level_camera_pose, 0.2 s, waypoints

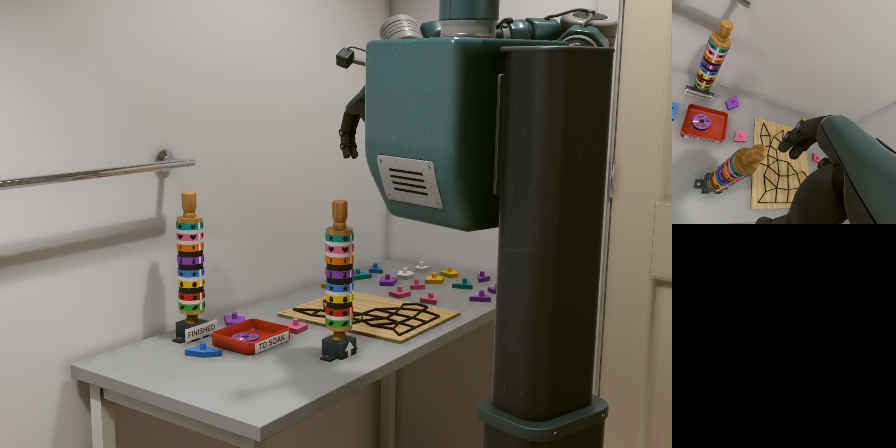R 49 153 1536, 1 100 0, -49 0 87, 70, tips 15 4 124, 24 89 125, 6 90 125, -10 40 66, -21 39 60. Base. Camera 557, 0 18 98, 100 0 0
R512538634501600500451500587070t500500500i500500500m500500500r500500500l500500500 B500500500

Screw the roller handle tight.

done
